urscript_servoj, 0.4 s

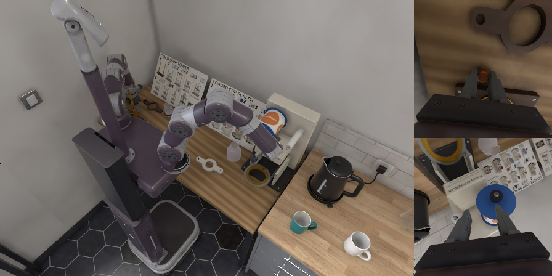R joints 62 20 19 101 -119 -56 81, 389 -456 389, 66 31 -69, -5 93 37, 52. L joints 46 79 8 72 1 20 131, 376 508 22, 1 1 -100, -4 -100 -1, 25. Torso joints 917. Base. Camera -383 -723 1352, 50 40 -77, 62 -78 -1
servoj([1.0778, 0.3573, 0.3318, 1.7636, -2.0814, -0.9849, 1.4059]) # right
rq_move(113) # right
servoj([0.7952, 1.3743, 0.1372, 1.2634, 0.0154, 0.3530, 2.2913]) # left
rq_move(187) # left
set_torso([0.917])
set_base([0.000, 0.000, 0.0000])

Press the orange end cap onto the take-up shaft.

servoj([0.7945, 1.3365, 0.1426, 1.2946, 0.0152, 0.3540, 2.2922]) # left
rq_move(222) # left
